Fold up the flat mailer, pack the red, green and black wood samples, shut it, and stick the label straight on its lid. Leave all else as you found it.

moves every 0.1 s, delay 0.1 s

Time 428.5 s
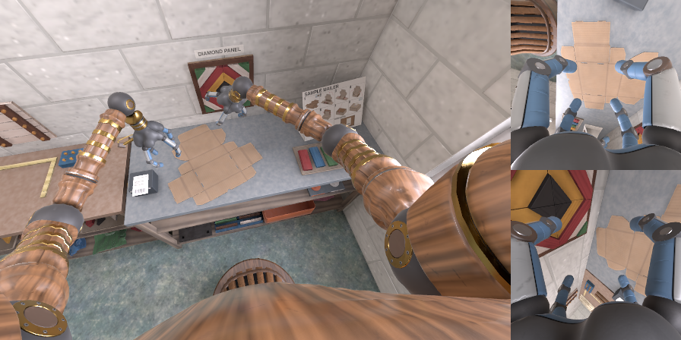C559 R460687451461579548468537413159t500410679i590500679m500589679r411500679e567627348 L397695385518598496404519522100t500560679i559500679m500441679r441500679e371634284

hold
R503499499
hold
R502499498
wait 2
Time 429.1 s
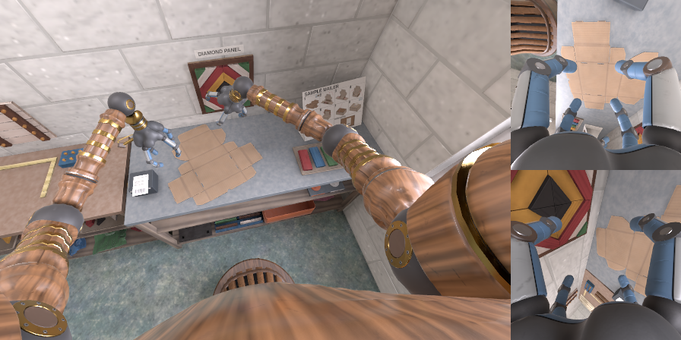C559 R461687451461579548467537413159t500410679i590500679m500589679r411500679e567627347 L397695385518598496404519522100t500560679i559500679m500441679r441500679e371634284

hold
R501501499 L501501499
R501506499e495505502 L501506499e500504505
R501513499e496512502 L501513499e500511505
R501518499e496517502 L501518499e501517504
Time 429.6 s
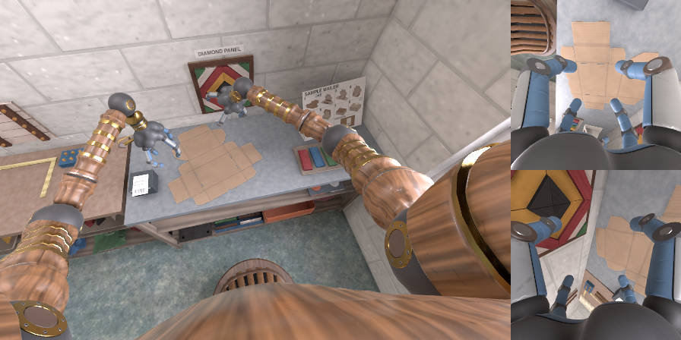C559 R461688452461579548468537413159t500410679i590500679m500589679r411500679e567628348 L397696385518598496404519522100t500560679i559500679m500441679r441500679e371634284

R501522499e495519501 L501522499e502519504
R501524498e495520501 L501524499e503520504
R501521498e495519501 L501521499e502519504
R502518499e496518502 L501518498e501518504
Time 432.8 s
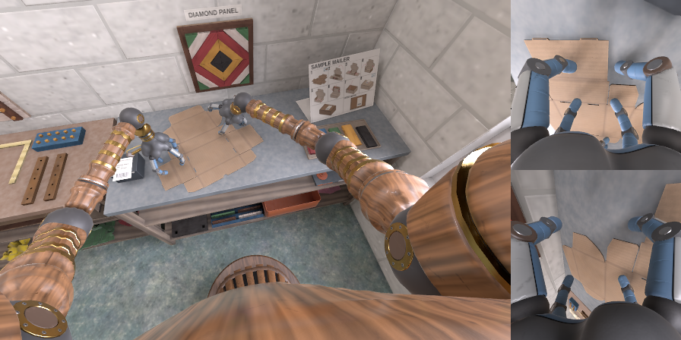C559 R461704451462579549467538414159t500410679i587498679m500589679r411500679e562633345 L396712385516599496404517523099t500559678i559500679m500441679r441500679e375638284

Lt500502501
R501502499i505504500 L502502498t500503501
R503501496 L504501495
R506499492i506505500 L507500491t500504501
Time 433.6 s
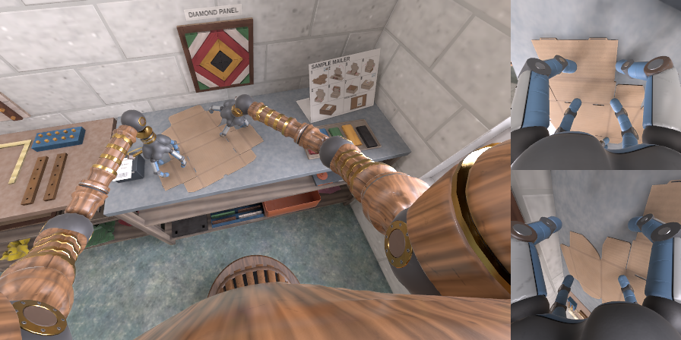C559 R463704447462578549467539414159t500410679i587499679m500589679r411500679e567635342 L399712381516599497404516523101t500562679i559500679m500441679r441500679e375641279

R512501484 L512501483t500499501
R513502482i508504499 L513501482
R515502480499501501500 L514501481t500498500
R518502479499502501500 L515502482499502498500
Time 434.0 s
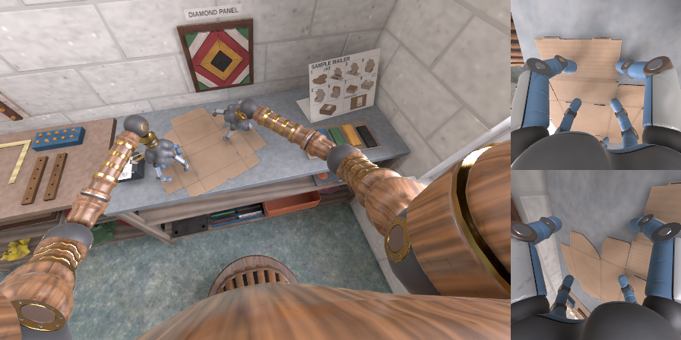C559 R468704441462578549468539414159t500410679i588500679m500589679r411500679e573640337 L403712375516599497404516523102t500562680i559500679m500441679r441500679e375644274

R522502476499504501500i509504498 L514502485499504498500t500498500
R525502473499507501500e518517475 L512502488499506499500t500498500
R526502472499508501500 L512502489499507499500
R526502472499508501500 L512501489499507498500
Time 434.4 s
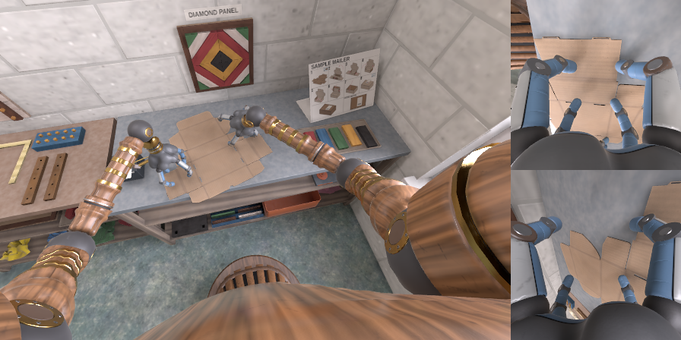C559 R477704431465578551462538416159t500410679i589500679m500589679r411500679e581647328 L408712369515599496405516528101t500561679i559500679m500441679r441500679e376647270

R524502471499508501500i509504499 L511501489499507498500t500498500
R523502470499508501500 L510502490499508499500
R522503471499507500500i509504499 L510501490499507499500
R520503472499507500500 L510501489499507498500
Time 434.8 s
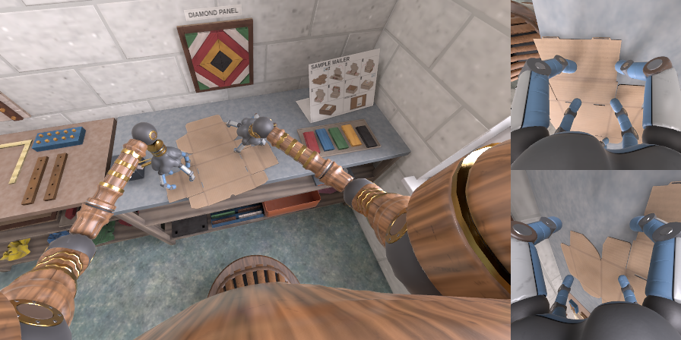C559 R487704419471578555453538420159t500410679i589500679m500589679r411500679e587656313 L412712365515599494409516539100t500560679i559500679m500441679r441500679e376648268

R518502473499507501500 L509501490499507498500
R517502474499507501500 L508501491499506499500
R515502476499506501500 L508501491499505499500
R513502479500506501500i510505498 L507501492499505499500t500498500
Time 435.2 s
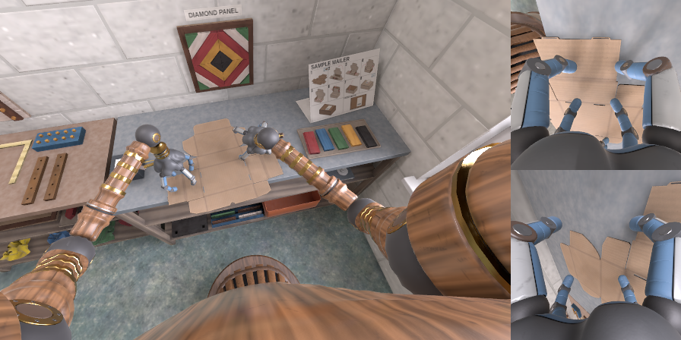C559 R495704408476578557446538425159t500410679i589499679m500589679r411500679e589662299 L416712362514599493413516548099t500560679i559500679m500441679r441500679e376649267

R511502482500505501500 L506501493499504499500t500498499
R508502485499504501500 L505501494499503499500t500499499
R505502491 L503501496499502498500
hold
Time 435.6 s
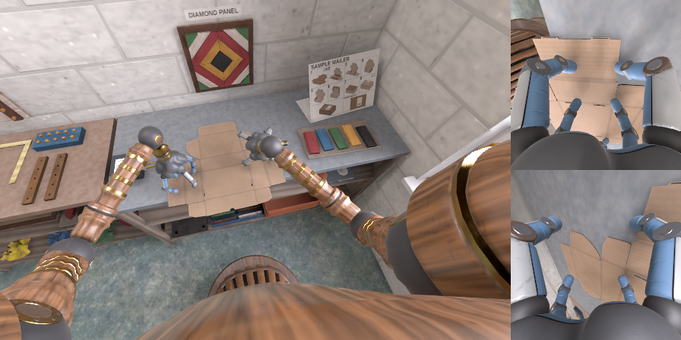C559 R500704401480578559441538429159t500410679i590499679m500589679r411500679e590665290 L417712359513599492417516553099t500559678i559500679m500441679r441500679e376649266

L501501499499500499500
Lt500500501
R501500498i510506499 L502499498
R501491499499501501500 L502488498t500501501
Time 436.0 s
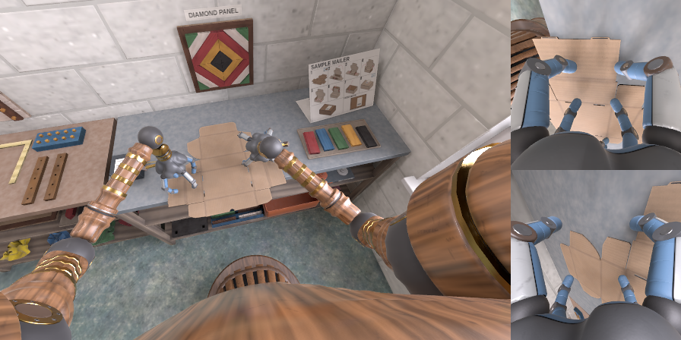C559 R500704400480579559441538429159t500410679i590499679m500589679r411500679e590665290 L417712359514599491417517553098t500558678i559500679m500441679r441500679e376649266

R500482500497501500500e493500509 L503478498500500500500
R498487497492500496500i501501499e483500516 L507477495502500501500
R495498492487500493500i493496501e484494529 L513481491503500501500
R494503490486500492500i492495501e495482544 L515484489503499502500e496498496
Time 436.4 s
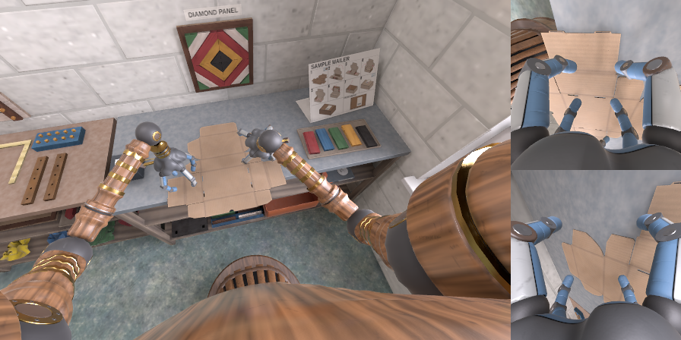C559 R500699400482581556441536428159t500410679i599505678m500589679r411500679e587665293 L419706358514599492417516553099t500559679i559500679m500441679r441500679e375648266

R494504490484500491500e501471557 L520489486505499503500e490494495
R493508489480500489500e496464565 L528495479507500503500e494500487
R492510488478500488500e487461565 L534500473508500504500
R493513489480501489500i499500500e482465553 L540501469510499505500
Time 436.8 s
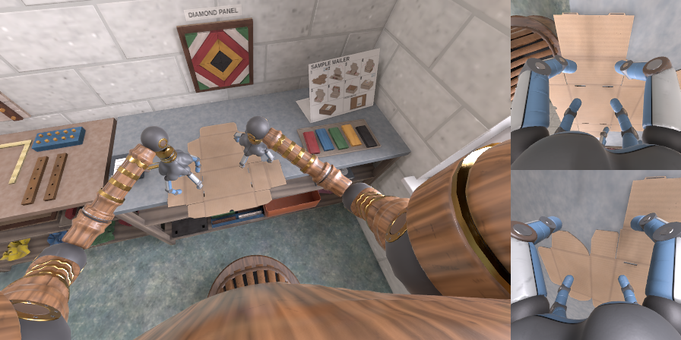C559 R497703394496595531446523419159t500410679i591500679m500589679r411500679e585654315 L428701352509600501416507554099t500559679i559500679m500441679r441500679e373648261

R494518490483502491500e478476536 L545501465511499506500
R497520493489501494500 L548502462512500506500
R500519496 L549503461512500506500
R501512498 L545507465511500506500
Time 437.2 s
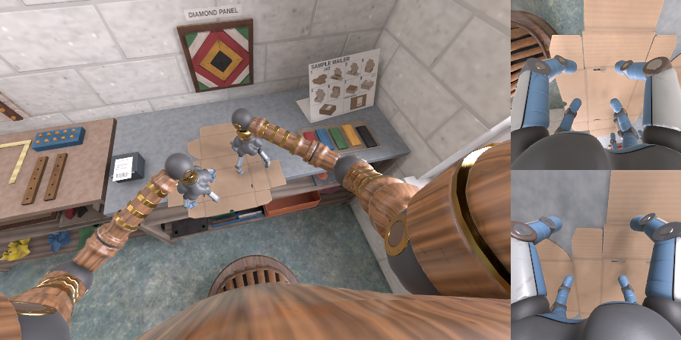C559 R495711389510599506447511416159t500410679i590500679m500589679r411500679e577644331 L447701338500598518415491552099t500559679i559500679m500441679r441500679e378655251

R501508499 L540513472510500506500
Rm501502501 L527522485507500504500e510507501
L513530496e506505498
Rm501503501 L503529502500501500500e502502498
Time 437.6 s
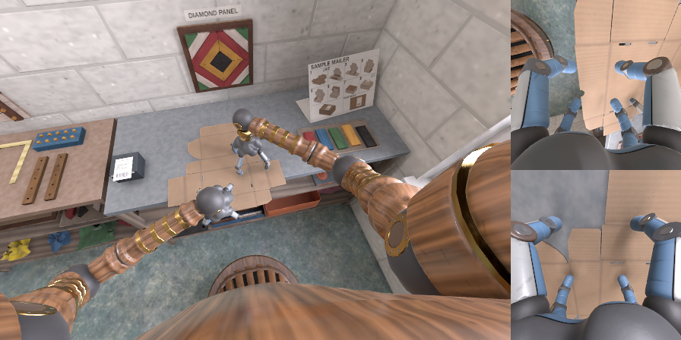C559 R494712390508600503447507416158t500410679i590500679m499588678r411500679e576645332 L463707327492594533417475549099t500559679i559500679m500441679r441500679e381658250

L499522503
L499512502
Rm500503501
Rm500504501
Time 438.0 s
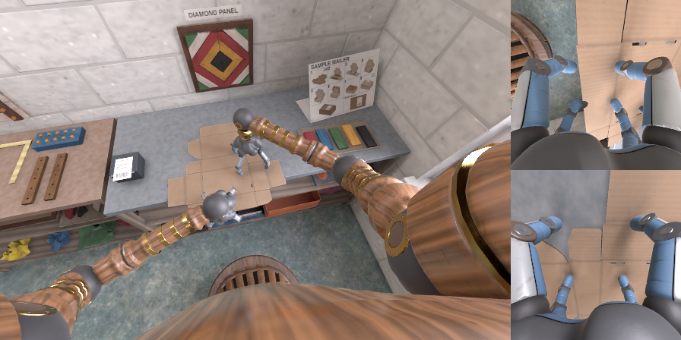C559 R494712390507600503447506416158t500410679i590500679m500588678r411500679e577645332 L464717328492594533417475550099t500559679i559500679m500441679r441500679e382658250

hold
L500500500
Rm500505501 Lr499500500
L500500501
L499500505r498499500
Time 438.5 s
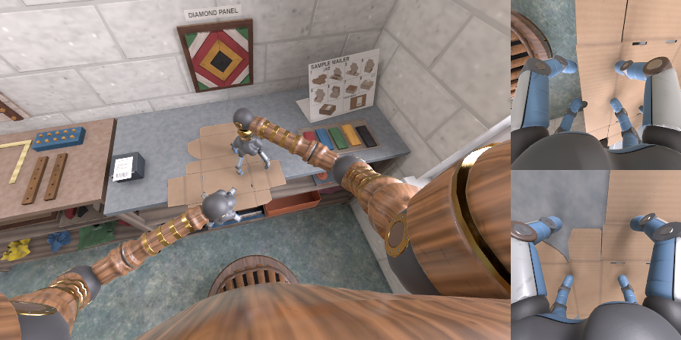C559 R494712390507600503447506416158t500410679i590500679m500588679r411500679e577645332 L464717328492594534417475550099t500559679i559500679m500441679r441500679e381658250

L498498507
Rm500506501 L498494505
L499489502r500501500
Rm500506500 L500485502
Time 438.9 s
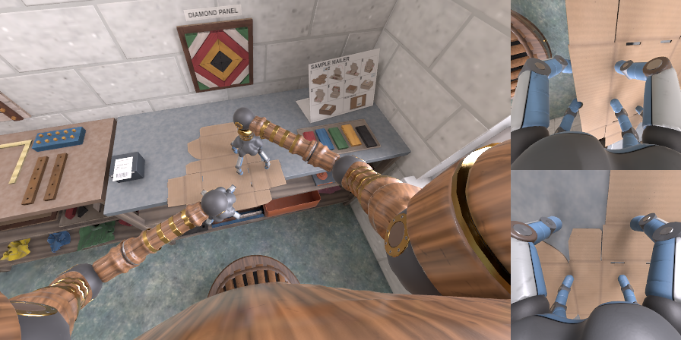C559 R494712390507600503447506416159t500410679i590500679m500589679r411500679e577645332 L463716331492594533417475550100t500559679i560499679m500440679r440499679e382658251

L500482504r501500500e505502502
L498481507499500500500i499501499e507504503
L497481511497500500500i498502499m498501499
Rm501507500 L497482516494499499500i497502499
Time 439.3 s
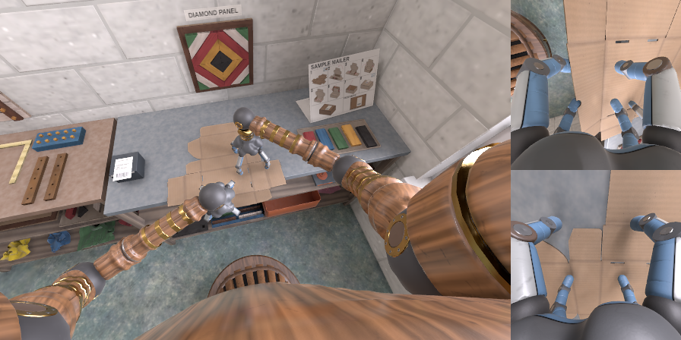C559 R494712390507600503447506416159t500410679i590500679m499589679r411500679e577645332 L463708333492594532417476550101t500559679i562499679m502439679r440500679e383658252

L497483520492499498500i496502499m496502499
Rm501507499 L496486521491500498500i495502499
L496490522490500498500m495503500
Rm501507499 L495493524489499498500i495502500
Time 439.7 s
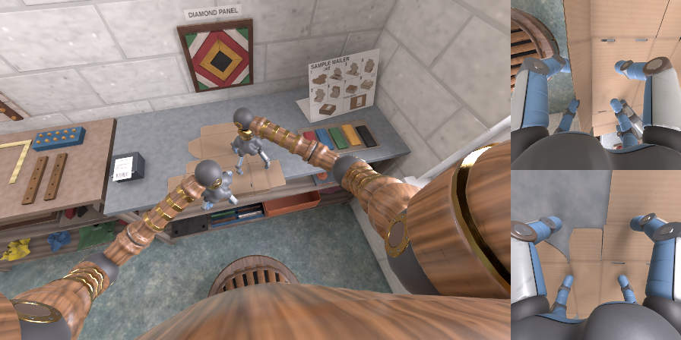C559 R494712390507600503446506416159t500410679i590500679m499589679r411500679e577645332 L461702341495598520417485553101t500559679i562500679m502439679r440500679e389660258

Rm502507500 L494496525489499497500i495502500m495503500e504489534
L494501526490500497500i495502500e494480539
Rm502508500 L494504527492500498500e490476540
L495505526495499498500i496501499e490478532
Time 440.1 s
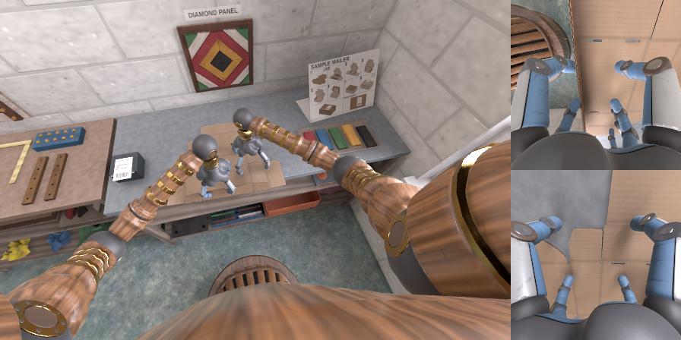C559 R494712390507600503446507416159t500410679i590500679m499589679r411500679e577645331 L459702351498600503416497554100t500559679i559501679m500440679r440500679e391656273

L495507524499499499500m496503499e495485521
L495509520m496504499
Rm502507500 L496509515i498500500
L497508511
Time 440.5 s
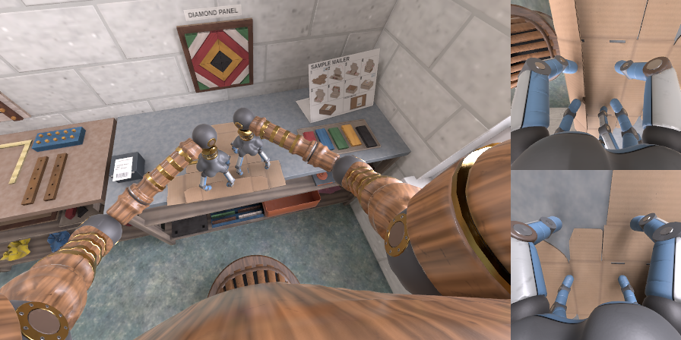C559 R494712390507600503446506416159t500410679i590500679m499590679r411500679e577645331 L457705360499600499416500554102t500559679i559500678m501438679r440500679e389649283

Rm503508500 L497508509m495507500
Lm493509500
L498506503i495505500
Rm504509499 L500501498i494506500m491512499
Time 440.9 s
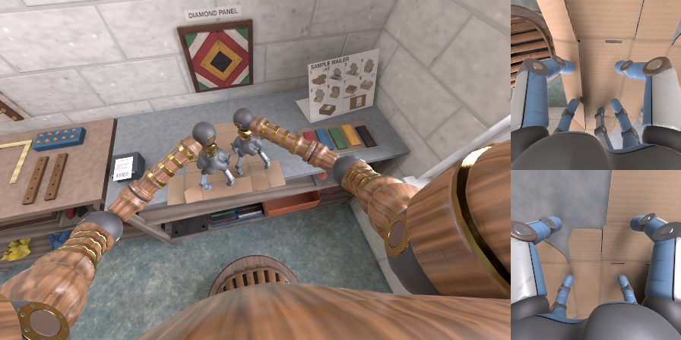C559 R494712390507600503446507416159t500410679i590500679m499589679r411500679e577645332 L456706362500600497416501554105t500559679i562497678m503435679r440500679e390648286

L501496491m491513499
L503492483i495505500m491512498
L504489477503499501500e489499491
L505490474506499502500i502499500e482495491
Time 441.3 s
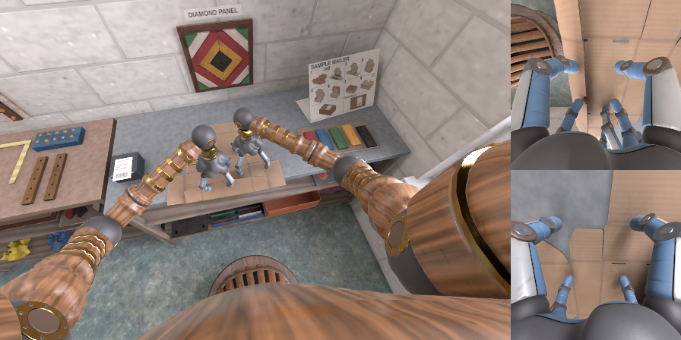C559 R494712390507600503446506416160t500410679i590500679m500590679r411500679e577645331 L458703356500600499416500554095t500559679i556503679m496444678r440500679e389650281

L505494473508500502500i503497500m498503500e485499485
L505498474509500502500m499501500
L504500479508500502500m500499501
L503500488m500497501
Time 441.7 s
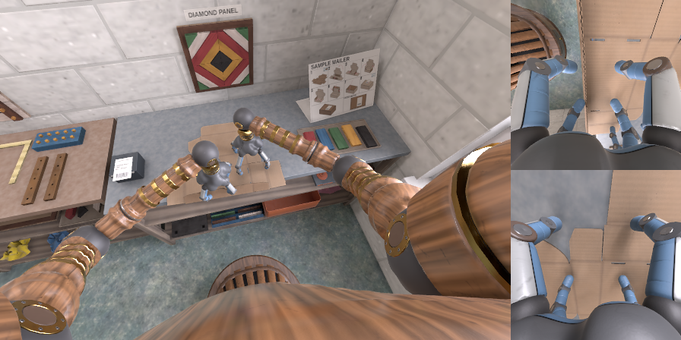C559 R494712390507600503446507416160t500410679i590500679m500590679r411500679e577645331 L460701347497599510416492553093t500559679i559500679m494447678r440500679e383650274

Rm503507500 Li501500500m501496501
Lm502496500
Rm502504501 Lm503496500
Rm501502501 L500500499m504497500
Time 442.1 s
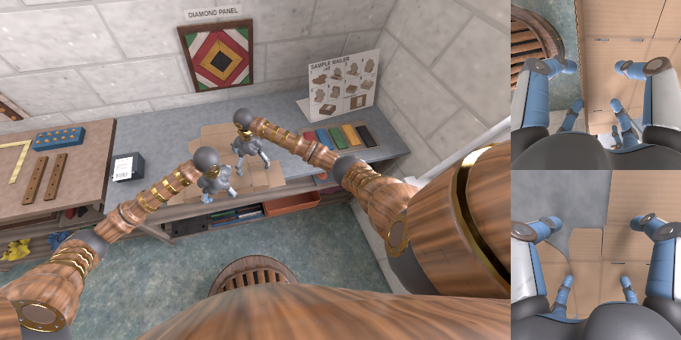C559 R494712389507600503446506416165t500410679i590500679m502595678r411500679e577645331 L460701344496599514416489553097t500559679i559500679m496443679r440500679e382650272

Rm501500501 Lm504498500
Rm500498501 Lm502499500
Rm500497501 L500500499
Rm500496501
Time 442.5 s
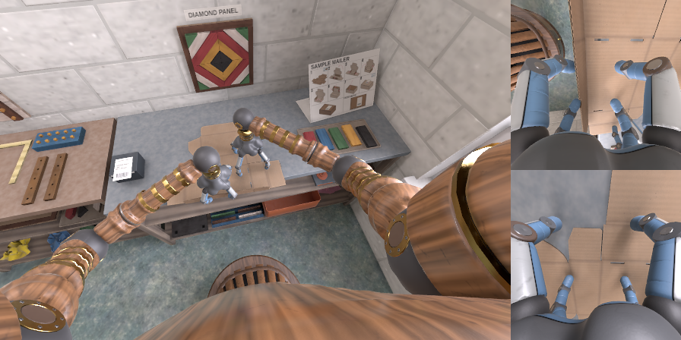C559 R494712389507600503446506416165t500410679i590500679m501595678r411500679e577645331 L460701344496599513416490553100t500559679i560500679m500440679r440500679e382650272

Rm500495501
Rm500494501
Ri498500500m499496501r501500500
R502497500501504496500t500506500i493500500m499491501r506500500 L500491499
R502486501496509495500t500511500i488500500m499486501r512500500 L500479497e495492509
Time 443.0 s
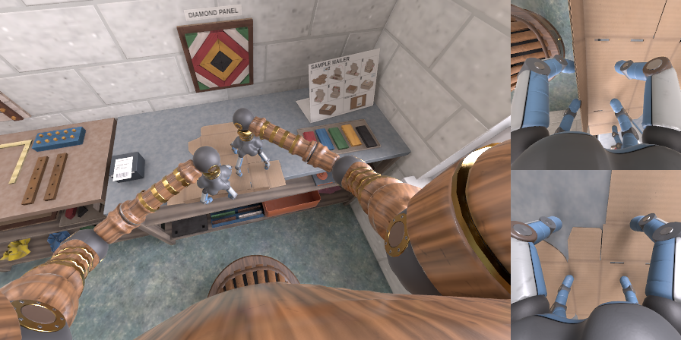C559 R494712389508600502446506416163t500411679i589500679m501594678r411500679e577645331 L460701344496599513416490553100t500559679i560500679m500440679r440500679e382650272

R504476503489516496500i488500500m499487500r512500500 L492475502498500501500e484477523
R508472504483523497500t500506500i488500500m500488500r512500500e486477525 L481476511494501502500e476461535
R511476505479526499500t500504500i488500500m500488500r512500500e495468530 L472489519491502502500e473452538
R515481506478527502500t500504500i488500500m500488500r512500500e503466528 L469506523490501502500e480460529
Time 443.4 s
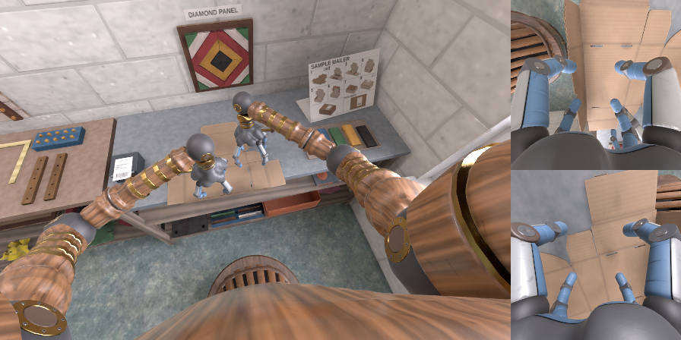C559 R497703390510597479425494434135t500422679i574500679m500577679r426500679e572639338 L455691347494600508417491555100t500559679i560500679m500440679r440500679e376641281

R518485506478528504500t500507500i495500500m500489500r505500500e510470521 L477524518492500502500e494484513
R519486506478528506500t500508500i495500500m500495500r505500500e514474516 L490539507e504504499
R520486505479528508500i499500500m500499500r501500500e514486507 L498541499
R520486505480528510500t500508499i484500498m500486498r516500498e513500496 L500534498
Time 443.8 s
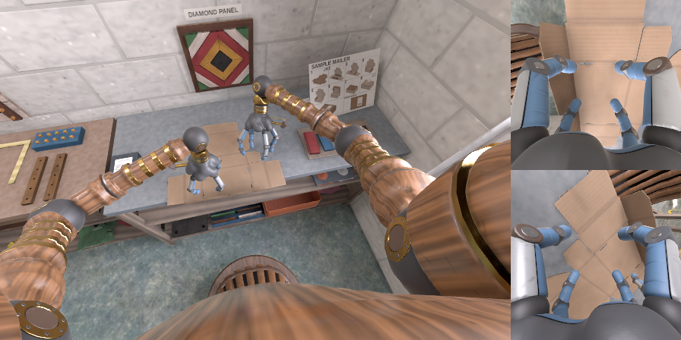C559 R503696391489585448407473476116t500430679i566500679m500566679r434500679e576627346 L447704352492600498417495556100t500559679i560500679m500440679r440500679e372632287

R519488504481528513500t500502500i498500500m500498500r502500500e514511488 L500525498
R519489503482527514500t500504500i497500500m500496500r503500500e517516483 L500518499
R519494503484527515500i506500501m500505501r494500501e517521478 L500512499
R517501502485527517500e515526472 L500511499
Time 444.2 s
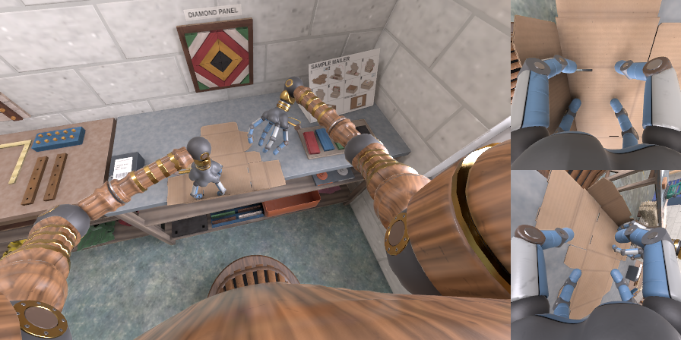C559 R510690393451563440414456525106t500435679i560500678m500561678r440500679e584631341 L447713353493600499417494556099t500559679i560500679m501441678r441500678e374636285

R514513500487525516500e510528470 L499511498r499499501
R511523500490522514500m500501500e504526472 Lm497499502
R507524500493517511500 Lr497498502
R504519499496511508500 L499510499499500503500m497498503
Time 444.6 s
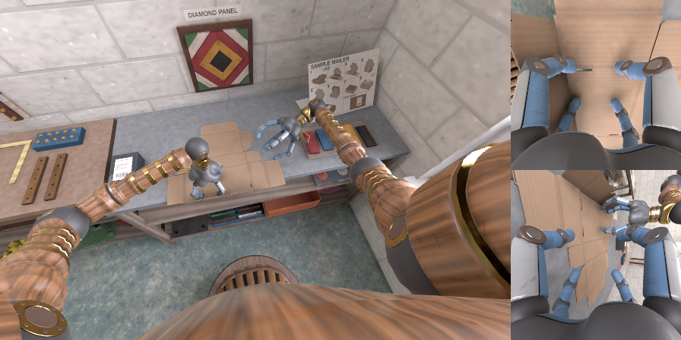C559 R514696395419538454441447561107t500437679i563500679m500564679r437500679e589643329 L447713353495600500417496556099t500559679i560500679m502441677r442501678e372636284

R501511499499506504500 Lm496498503
Lr496497502
Lm495498503
R500499499500500500500 Lm494497503r495497503
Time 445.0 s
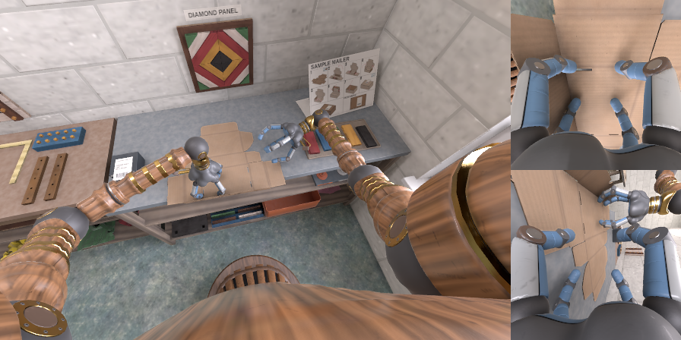C559 R515700395414532460449445566107t500437679i563500679m500564679r437500679e589647324 L447713354496600499417497556099t500559679i560500679m502441678r442501678e373637284

L499510498r495496503
R501500502499500499500 L499510497503500505500m494497503r494496503
R502499505497500499500 L499509496506500506500m493497503
L500509496509500506500r494496501
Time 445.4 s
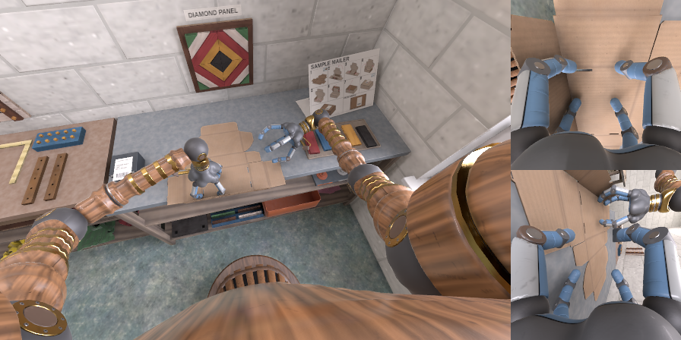C559 R515700396414532460449446567107t500437679i563500679m500564679r437500679e589647325 L447713353496600502417495556098t500559679i560500679m501441678r441501680e372637283

R498501500499499500500 L500508497511500507500m495496503
R496501499 L500508497511499507500
R495501500 L500509498511499507500m495495503
R494501499 L499509499510499506500m495494503r497498500
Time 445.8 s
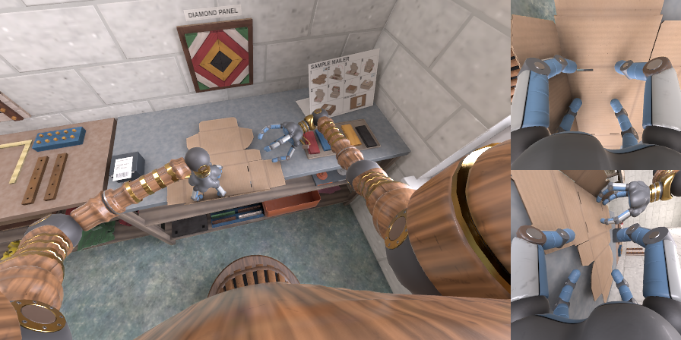C559 R515700397414531459448447568107t500437679i563500679m500564679r437500679e587645328 L447712352492599515418485555097t500559679i560500679m500442678r439499680e370637279

R492500498 L499509499508499506500m495493504r498498500
R493500498 L499509500506499506500r498499500
Lm495492504r499499500
Lm495491504
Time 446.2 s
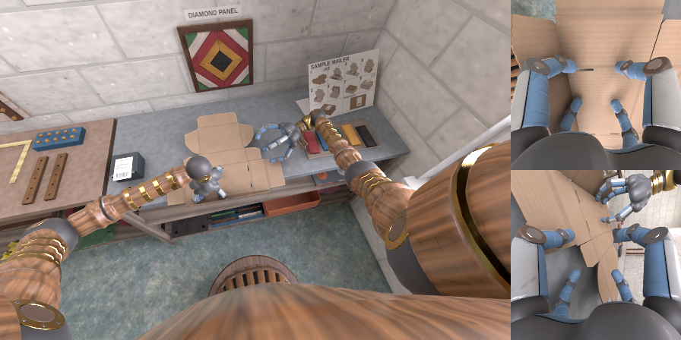C559 R512700396414531458448447567107t500437679i563500679m500564679r437500679e586646328 L447712352491597524418479554097t500559679i560500679m500443678r438499679e368637277

Lm495490504r500499500
R500499500 Lm495489504
hold
Lm495488503r501499500
R499500501 Lm495487503
